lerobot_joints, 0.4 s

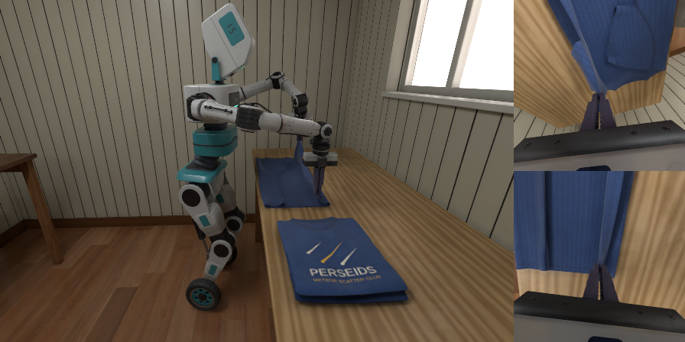R joints 88 38 -101 72 -88 78 -67, 563 -269 58, 1 0 -100, 98 19 1, 5. L joints 112 20 -118 93 -82 97 -26, 473 210 171, 1 49 -87, -100 2 0, 5. Torso joints 362. Base. Camera 478 -1264 507, -16 92 -35, 99 17 0
{"right_j1.pos": 88.5, "right_j2.pos": 38.2, "right_j3.pos": -100.7, "right_j4.pos": 72.4, "right_j5.pos": -87.9, "right_j6.pos": 78.0, "right_j7.pos": -66.5, "right_grip.pos": 4, "left_j1.pos": 112.1, "left_j2.pos": 20.3, "left_j3.pos": -117.5, "left_j4.pos": 92.9, "left_j5.pos": -82.2, "left_j6.pos": 97.0, "left_j7.pos": -25.8, "left_grip.pos": 4, "t1.pos": 361.6, "forward.pos": 0.0, "left.pos": 0.0, "turn_left.pos": 0.0}

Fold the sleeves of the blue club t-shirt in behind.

{"right_j1.pos": 88.4, "right_j2.pos": 40.1, "right_j3.pos": -100.6, "right_j4.pos": 75.4, "right_j5.pos": -89.0, "right_j6.pos": 76.0, "right_j7.pos": -65.4, "right_grip.pos": 5, "left_j1.pos": 112.3, "left_j2.pos": 19.6, "left_j3.pos": -117.8, "left_j4.pos": 95.3, "left_j5.pos": -81.6, "left_j6.pos": 97.7, "left_j7.pos": -18.7, "left_grip.pos": 5, "t1.pos": 361.6, "forward.pos": 0.1, "left.pos": 0.0, "turn_left.pos": 0.0}
